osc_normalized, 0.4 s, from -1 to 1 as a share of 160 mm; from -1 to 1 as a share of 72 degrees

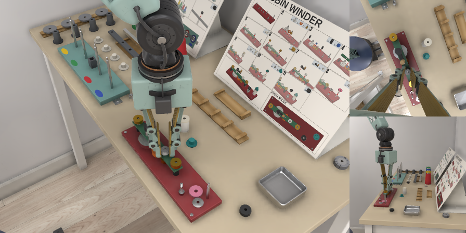R 671 -326 891, 0 0 -100, 87 -50 0, 19. Camera 358 -846 1602, 39 59 -71, 83 -56 -1

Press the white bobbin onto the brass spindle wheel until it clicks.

[0.001, 0.003, 0.072, 0.000, 0.000, 0.000, 0.88]
